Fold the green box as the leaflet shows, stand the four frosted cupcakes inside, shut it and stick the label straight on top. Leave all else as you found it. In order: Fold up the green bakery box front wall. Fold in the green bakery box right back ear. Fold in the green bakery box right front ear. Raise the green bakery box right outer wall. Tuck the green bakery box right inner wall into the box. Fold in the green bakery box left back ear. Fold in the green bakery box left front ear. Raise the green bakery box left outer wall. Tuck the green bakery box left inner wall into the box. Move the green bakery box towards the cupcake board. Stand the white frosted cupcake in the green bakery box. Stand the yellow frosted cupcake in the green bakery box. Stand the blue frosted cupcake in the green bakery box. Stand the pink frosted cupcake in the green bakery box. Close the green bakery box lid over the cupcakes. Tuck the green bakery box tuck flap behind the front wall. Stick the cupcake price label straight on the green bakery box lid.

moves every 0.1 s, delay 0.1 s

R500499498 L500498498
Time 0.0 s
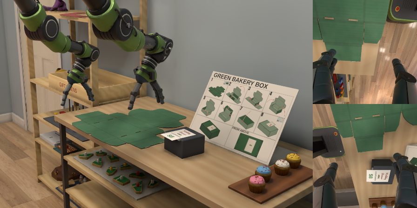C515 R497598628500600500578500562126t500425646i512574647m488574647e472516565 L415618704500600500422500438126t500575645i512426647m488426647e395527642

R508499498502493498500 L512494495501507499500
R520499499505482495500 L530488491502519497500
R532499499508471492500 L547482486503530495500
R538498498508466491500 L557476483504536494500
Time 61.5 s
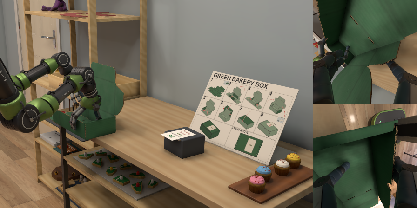C515 R430634658473596492420473446075t500456646i512548647m488547647e389598581 L420622707541572444526550583099t500559645i512442647m488443647e332595666

Rt500476498m500501500 L497500500500501500500
Rt500475498 L489500499
Rm500501500 L482500495
Rt500474497 L480500491
L482499484
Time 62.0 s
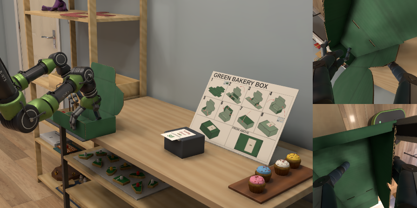C515 R430634658473596492420473446076t500455646i512548647m488548647e389598581 L417622706541572444527550583099t500559645i512442647m488443647e330596665

Rt500473497 L484499477t500500501
Rt500473496 L488499471t500500501
Rt500472496 L493500467
L501500465
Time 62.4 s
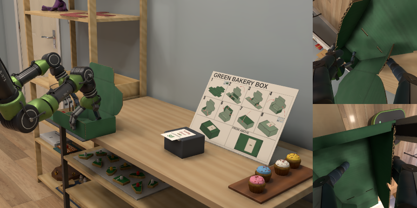C515 R429634658472596492420473446077t500454646i512548647m488548647e389598581 L410621698541572444527549583101t500561645i512442647m488443647e325599659

Rt500472496 L509500465t500498501
L517501469t500497501
L523501473
Rt500472496 L529502479499501500500t500497500
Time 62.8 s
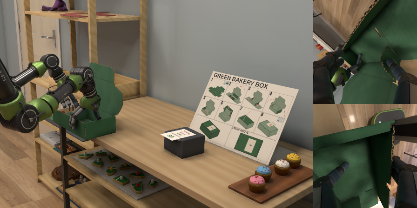C515 R429634658472596492420473446078t500453645i512548647m488548647e389598581 L412621687541572444527549583101t500560646i512442647m488443647e322601654

L534502485t500497500
Rt500472495 L531502492
hold
Rt500471495 L503501501
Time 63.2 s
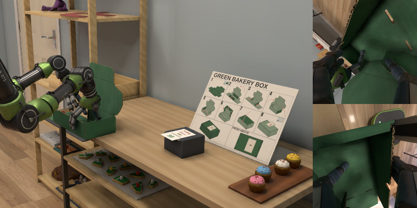C515 R429634658472596492420472446078t500453645i512548647m488548647e389598581 L422621682540572443527550582098t500558646i512442647m488443647e327600654

L484501505t500500499
L473500511t500501500
L469501518
L473501526t500502500
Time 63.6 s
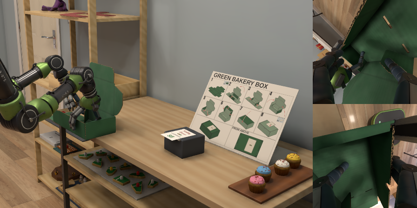C515 R429634657472596492420472446078t500453645i512548647m488548647e389598581 L418621683540572443527550582097t500557646i512442647m488443647e325601653

L479502532
L474502531501497503500
L461501524503492507500
L446501512504488511500
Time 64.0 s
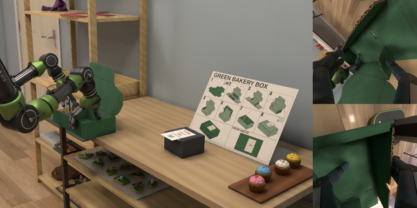C515 R429634657472596492420472446078t500452645i512548647m488548647e389598581 L408621693541572444525550583099t500559646i512442647m488443647e322601655

Rt500472496 L438501500505485514500
L436502485504487512500
L437505469
L450507456501496504500
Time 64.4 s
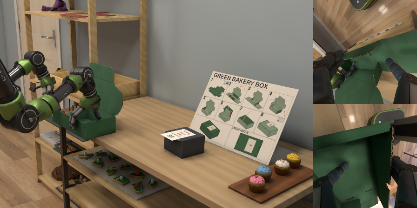C515 R429634657472596492420472446078t500452645i512548647m488548647e389598581 L388621693539580454506547588099t500559646i512442647m488443647e313604648

L472507448
L498505453
L518502466
L527500486
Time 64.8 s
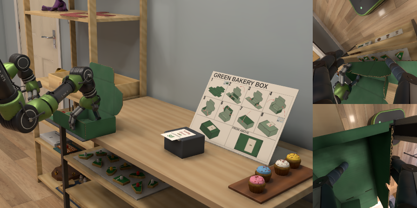C515 R429634657472596492420472446079t500452645i512548647m488548647e389598581 L378623677538581456503546589099t500559646i512442647m488443647e300606635

L528499505
Rt500473496 L526499517
L524499520
L525498518
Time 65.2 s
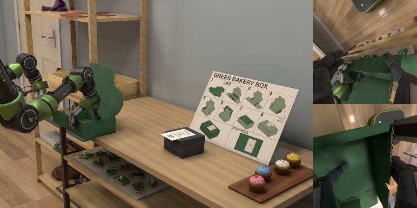C515 R429634657472596492420472446079t500452645i512548647m488548647e389599581 L385623677538581456504547588099t500559646i512442647m488443647e303606638

L529498516
L533499511
Rt500474496 L536499505
L536500498t500501500
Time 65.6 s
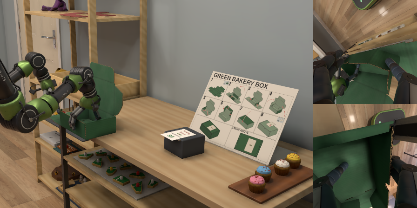C515 R429634657473596492420473446079t500452645i512548647m488548647e389599581 L394622682538581455503547588099t500559646i512442647m488443647e311605644

L534500491
L531500484
L526501478
L521502473
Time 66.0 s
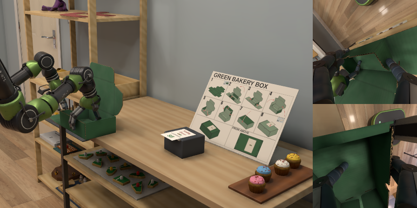C515 R429634658473596492420473446079t500452645i512548647m488548647e389599581 L405621679538581456503547588100t500560646i512442647m488443647e317603646

L514503470
L509503474
L505502483t500499500
hold
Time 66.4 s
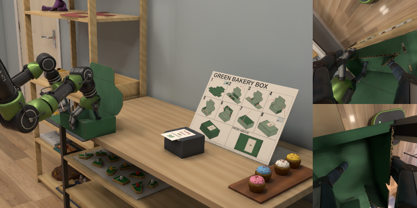C515 R429634658472596492420473446079t500452645i512548647m488548647e389599581 L409621670538581456503546589101t500560645i512442647m488443647e318604644

Lt500498500
hold
hold
hold
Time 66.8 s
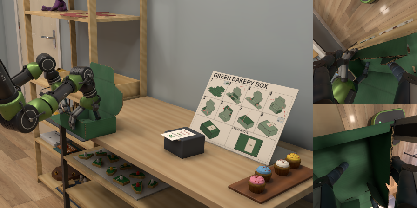C515 R429634658472596492420473446079t500452645i512548647m488548647e389599581 L410621668538581456504547588100t500560645i512442647m488443647e318604644

hold
Rt500474496 L503503502t500498500
hold
hold
hold
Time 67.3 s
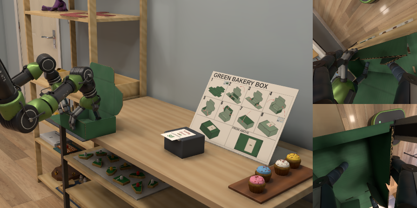C515 R429634658472596492420473446079t500452645i512548647m488548647e389599581 L410622668538581456504547588099t500558645i512442647m488443647e318604644

L502502513
L501501525500501501500t500500501
L495501533
L488501534
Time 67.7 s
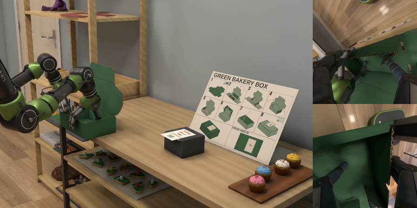C515 R429634657472596492420473446079t500452645i512548647m488548647e389599581 L410622673538581456504547588099t500558646i512442647m488443647e319603645

Rt500475497 L478502531
L472503527501499499500t500501500
L470508521507492494500
L471514516513485488500
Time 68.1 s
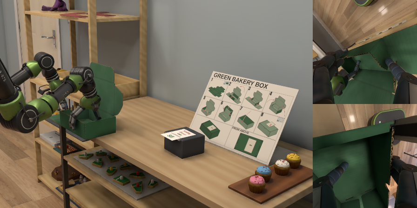C515 R429634658472596492420473446079t500452645i512548647m488548647e389599581 L402622682538581456504546589099t500559646i512442647m488443647e317603647

L473517513518479484500
Rt500474496 L474518511521476483500
Rt500474496 L474519511521475483500
L475520511522474483500
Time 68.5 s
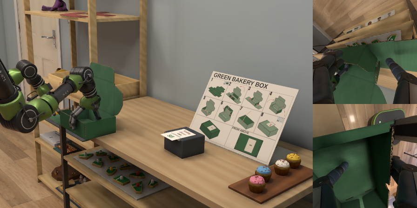C515 R429634658473596492420473446079t500452645i512548647m488548647e389599581 L394627687559579483489529595100t500559646i512442647m488443647e300606635

Rt500474496 L474521511521474483500
L475521510522474483500
L474523510522475483500
L475525509522475482500
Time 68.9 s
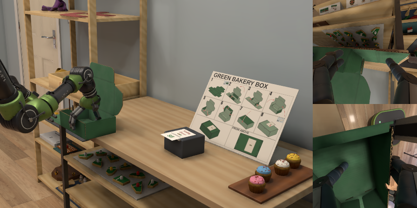C515 R429634657472596492420473446079t500451645i512548647m488548647e389598581 L385633692572566521464510593100t500559646i512442647m488443647e279603623

L476526510522476481500
L477528512522476481500
L478529514522476481500
L482529516522477482500
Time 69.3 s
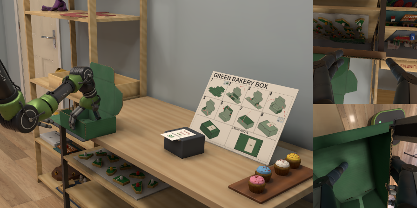C515 R429634657472596492420473446079t500451645i512548647m488548647e389598581 L376642696573542554440499580100t500559646i512442647m488443647e268599623

L496520519516483486500
L512510521
L522503522
L524499521500499500500
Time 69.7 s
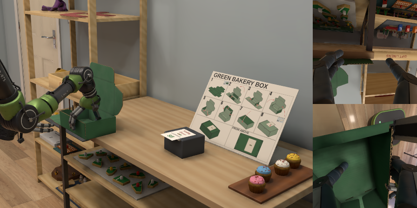C515 R429634657473596492420473446079t500451645i512548647m488548647e389599581 L374647702566521572427497568100t500559646i512442647m488443647e274602628

L520488517495504503500
L514477512490509506500
L512470508486515508500
Rt500476497 L512469506484520508500
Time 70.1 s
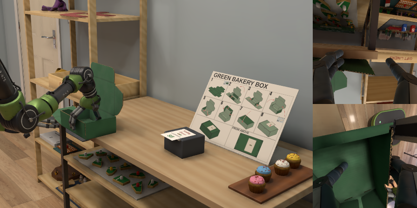C515 R429634658473596492420473446080t500451645i512548647m488548647e389599581 L380645707568526569429498571100t500559646i512442647m488442647e279603627

L515466507485524506500m500499499
L516464507487527504500
Rt500479497 L521465504489528502500m500498499
Rt500480497 L526469499490529500500m500497499
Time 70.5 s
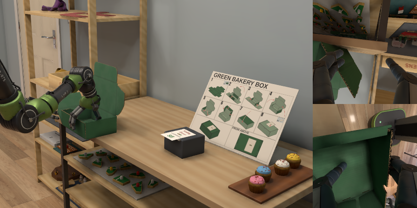C515 R429634658473596492420473446083t500448645i512548647m488548647e389599581 L384633708581543541452508587099t500559646i512442647m488444647e278602620

Rt500481498 L533476491490529499500
L537483487489529498500m500496500
Rt500482498 L532491498488529498500
Rt500482498 L524496514488529497500
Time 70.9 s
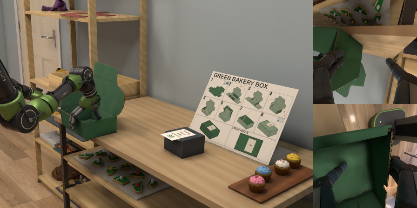C515 R429634658473596492420473446082t500449646i512548647m488548647e389599581 L394626705589545508481519596100t500559646i512442647m488443646e287604622

L521498527487530497500
Rt500483498 L522498531487531496500
L526498531486532496500
Rt500483498 L529499529486532496500
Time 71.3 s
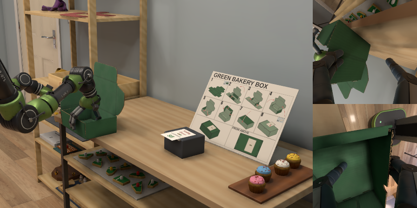C515 R429634658473596492420473446082t500449646i512548647m488548647e389599581 L401625712587541472514533593101t500559646i512442647m488441647e301606637

Rt500484498 L536499526485531497500
L544498522485530497500
L547494512487526495500m500501500
Rt500484499 L547490502490522494500
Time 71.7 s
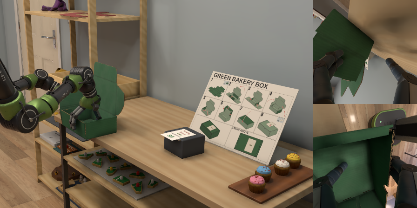C515 R429634658473596492420473446081t500450645i512548647m488548647e389599581 L411625718575531441543545578101t500559646i512442647m488440647e317600664

L544489487491517494500
L540489477492513497500
L529493478494509499500m500501500
L517496486
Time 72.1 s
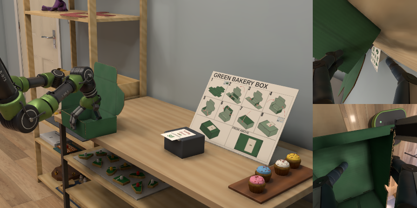C515 R430634658473596492420473446080t500451645i512548647m488548647e389599581 L426620715560518422563550559101t500559646i512442647m488441646e331589679

Lm500501500
Lm500501500
hold
Lm500501500
hold
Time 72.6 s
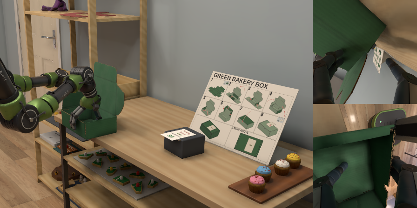C515 R430634658473596492420473446080t500451645i512548647m488548647e389599581 L428619712557516420565551557100t500559646i512442647m488442646e334587680

hold
Rt500484499 L501501499
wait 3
L509500499500502500500
L516499498500504500500m500501501
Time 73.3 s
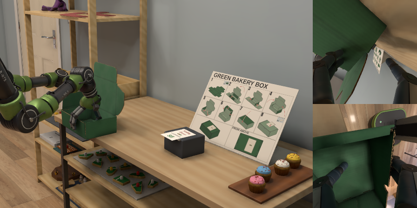C515 R430634658473596492420473446080t500451645i512548647m488548647e389598581 L428619712557516420565551557100t500559646i512442647m488442646e334588679

L519501495
L517504492m500500501
L514507489502501500500m500499500
L512509488504501500500i500504501
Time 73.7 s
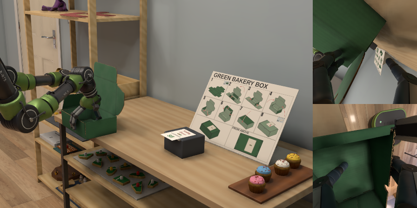C515 R430634658473596492420473446080t500451645i512548647m488548647e389598581 L433620711554516418567551554102t500559646i512439646m488443647e338584682

L511511489505502500500i500505501
L510514491507502499500i500506501
L508515492507502499500i500507502
L507515494508501499500
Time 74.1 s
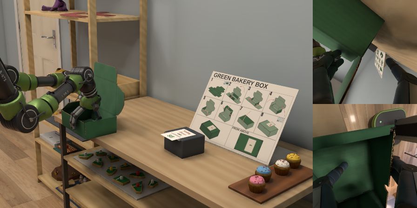C515 R430634658473596492420473446080t500451645i512548647m488548647e389598581 L436622707552519417569548554103t500559646i512438646m488442647e340584681

L505512497i500508502
L503508498i500509502
L502505499502500500500
Li500509501
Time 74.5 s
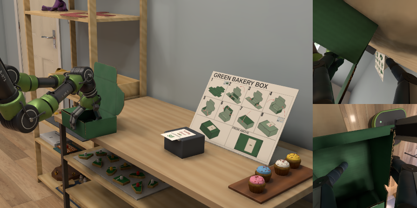C515 R430634658473596492420473446080t500451645i512548647m488548647e389598581 L437626706551524418570544556102t500559646i512440646m488442647e341584680

hold
hold
hold
hold
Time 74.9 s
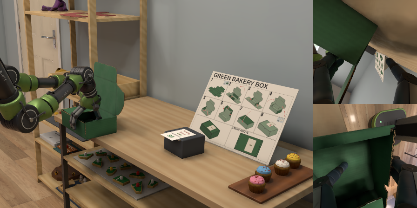C515 R430634658473596492420473446080t500451645i512548647m488548647e389598581 L437626706551525418570544556100t500559646i512443647m488442647e341584680

R496504495t500494500i500497500m500497500
R494492494t500509501i500489500m500488500
R492478492t500511500i500488500m500488500
R490466493498502504500t500512500i500488500m500488500
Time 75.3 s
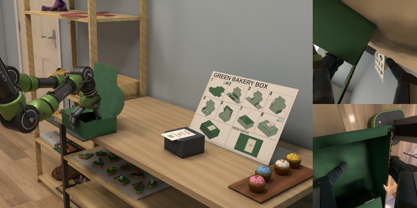C515 R429634658472595491421471446080t500448646i512545647m488545647e389599581 L437626706551525418570544556100t500559646i512443647m488442647e341584680

R487463501504513499500t500511499i500495500m500495500
R482470510510525496500t500510500i500495500m500495500 Li500505501
R481479518514534493500t500505500i500496500m500496500 Li500504500
R481484523517538492500t500505500i500496500m500496500 Li500502500
